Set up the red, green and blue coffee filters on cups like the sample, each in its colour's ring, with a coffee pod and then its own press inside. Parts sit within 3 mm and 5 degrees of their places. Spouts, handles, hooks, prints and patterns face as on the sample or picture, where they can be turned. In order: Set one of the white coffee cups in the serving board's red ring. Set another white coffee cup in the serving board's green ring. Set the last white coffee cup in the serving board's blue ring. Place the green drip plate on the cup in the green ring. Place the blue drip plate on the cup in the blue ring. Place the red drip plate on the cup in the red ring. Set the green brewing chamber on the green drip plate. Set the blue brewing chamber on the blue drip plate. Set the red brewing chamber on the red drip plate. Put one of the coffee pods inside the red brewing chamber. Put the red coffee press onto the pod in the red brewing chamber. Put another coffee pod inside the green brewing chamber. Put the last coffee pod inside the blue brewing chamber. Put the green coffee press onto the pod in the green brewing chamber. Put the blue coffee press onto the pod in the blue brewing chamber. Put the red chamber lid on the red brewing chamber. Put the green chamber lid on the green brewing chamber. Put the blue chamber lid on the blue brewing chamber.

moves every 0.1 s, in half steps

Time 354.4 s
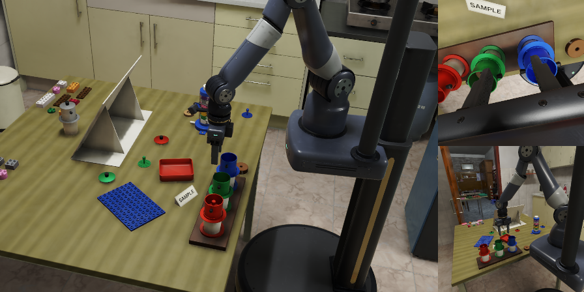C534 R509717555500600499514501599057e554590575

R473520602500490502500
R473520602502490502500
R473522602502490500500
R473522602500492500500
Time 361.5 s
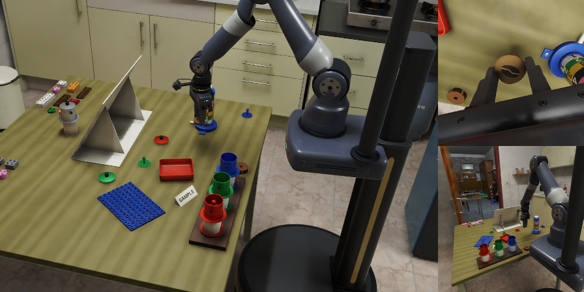C534 R495728622499600501463499593042e539600612

R542478403498494500500
R542476403498496500500
R543474405500496500500
R540474403500494500500
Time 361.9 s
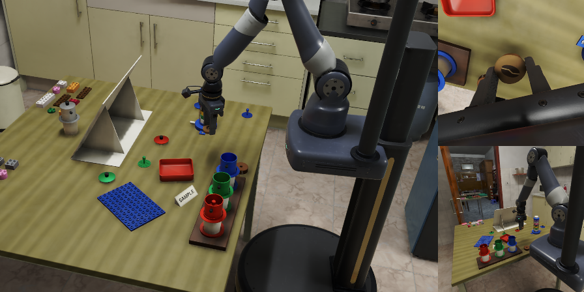C534 R505723600499600501459499591042e546592599

R540472401498494498500
R540472403498496498500
R540472403498496500500
R540474403498494500500
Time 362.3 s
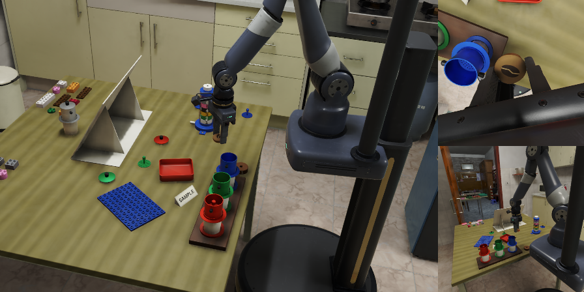C534 R512718581499600500456499590042e555587588

R540478403
R535488417500496498500
R524498440
R513504464498498500500
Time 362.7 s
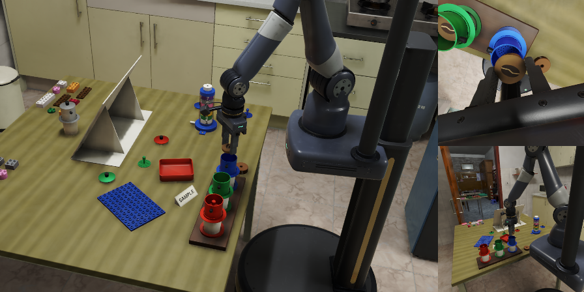C534 R520715563499600500454499589042e561585579

hold
R502500500
hold
hold
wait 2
